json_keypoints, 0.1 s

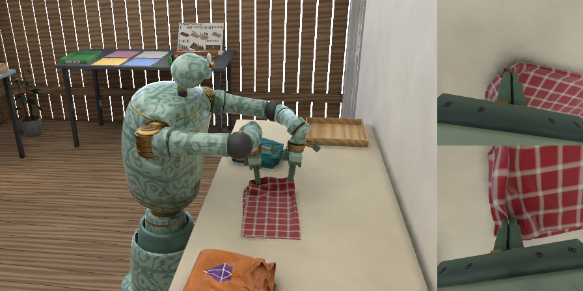R 402 67 39, 15 0 -99, 30 -95 5, 2. L 530 91 61, -10 -5 -99, 29 -96 2, 2. Base. Camera 857 -1534 919, -33 85 -40, 94 35 -3
{"right": {"points": [383.8, 67.1, 157.7, 398.7, 77.5, 38.5, 405.2, 56.5, 39.5]}, "left": {"points": [542.7, 97.0, 180.7, 533.6, 80.2, 61.7, 527.2, 101.2, 61.3]}, "base": [0.0, 0.0, 0.000]}

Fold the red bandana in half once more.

{"right": {"points": [386.2, 56.4, 170.2, 401.2, 65.6, 51.0, 407.1, 46.5, 52.0]}, "left": {"points": [545.1, 89.9, 186.1, 535.6, 75.1, 67.0, 529.8, 94.2, 66.8]}}
